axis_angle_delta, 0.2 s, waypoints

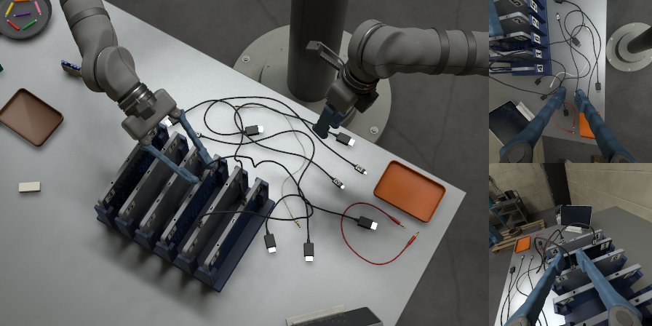R 691 -20 1028, 34 82 -45, 92 -39 -2, 25. L 521 173 1038, 21 -21 -96, -89 36 -27, 20. Camera 1143 287 2444, -33 -15 -93, -37 93 -2

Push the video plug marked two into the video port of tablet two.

right position: -0.7 -2.0 0.3
left position: 1.9 2.9 -4.7; rotation: 0.95 0.30 0.13 11.4
